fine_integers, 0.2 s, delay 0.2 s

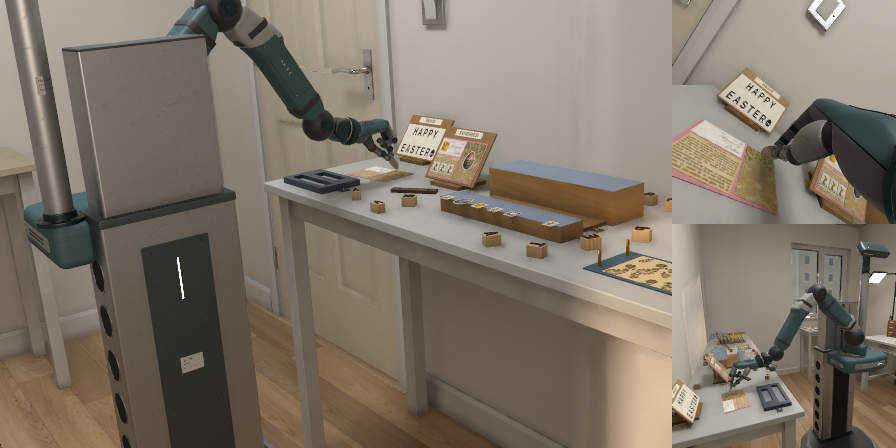R 86 -675 858, 5 -55 -83, -5 -84 55, 0, tips 15 41 125, 16 52 126, 7 44 66. Base. Camera -1559 521 1283, 81 -51 -28, -55 -83 -8
8553,-67452,85754,25605,-490,908,0,1524,4072,12459,1647,5240,12570,669,4408,6581,0,0,0

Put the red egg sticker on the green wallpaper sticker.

8646,-68357,85384,25719,-524,961,6,1699,4596,12316,1753,4590,12358,670,4406,6510,9,0,-1
